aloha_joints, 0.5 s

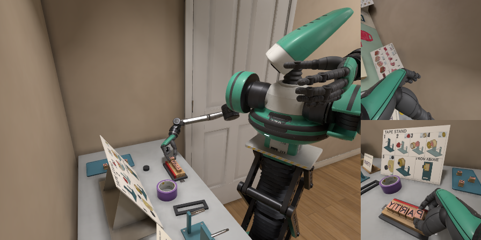R joints -46 25 51 98 101 -62 -28, 213 -499 57, 20 58 -79, 95 -30 1, 10, tips 15 29 124, 15 63 125, 7 45 62, -11 42 56, -22 42 51. L joints 74 62 -25 135 -119 75 -40, 426 130 634, 54 -84 -9, -82 -55 18, 96, tips 15 12 123, 21 -106 124, 4 -106 125, -13 -107 122, -28 -104 102. Torso joints 354. Base. Camera 929 277 718, -66 -65 -38, -70 72 -1
[1.297, 1.086, -0.444, 2.363, -2.076, 1.301, -0.690, 1.00, 0.015, 0.012, 0.123, 0.021, -0.106, 0.124, 0.004, -0.106, 0.125, -0.013, -0.107, 0.122, -0.028, -0.104, 0.102, -0.805, 0.440, 0.888, 1.704, 1.767, -1.080, -0.484, 0.10, 0.015, 0.029, 0.124, 0.015, 0.063, 0.125, 0.007, 0.045, 0.062, -0.011, 0.042, 0.056, -0.022, 0.042, 0.051, 0.354, 0.000, 0.000, 0.000]

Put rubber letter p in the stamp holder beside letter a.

[1.297, 1.086, -0.444, 2.363, -2.076, 1.301, -0.691, 1.00, 0.015, 0.012, 0.123, 0.021, -0.106, 0.124, 0.004, -0.106, 0.125, -0.013, -0.107, 0.122, -0.028, -0.104, 0.102, -0.786, 0.434, 0.867, 1.674, 1.762, -1.073, -0.507, 0.00, 0.017, 0.045, 0.119, 0.018, 0.046, 0.120, 0.007, 0.045, 0.062, -0.010, 0.042, 0.056, -0.021, 0.041, 0.051, 0.354, 0.000, 0.000, 0.000]
